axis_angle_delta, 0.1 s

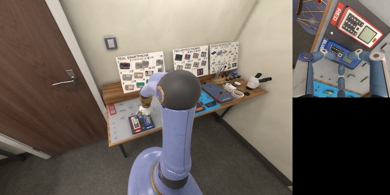R 408 -9 42, 0 0 -100, 100 2 0, 33, tips 0 -25 133, 21 12 132, -21 12 133. Base. Camera 18 124 648, 69 -23 -69, -32 -95 0

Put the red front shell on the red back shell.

position: 2.2 2.8 1.3; rotation: -0.01 0.00 1.00 0.5; gripper: 5.5; thumb: 0.0 -1.1 0.5; index: 1.2 0.7 0.8; middle: -1.2 0.7 0.7
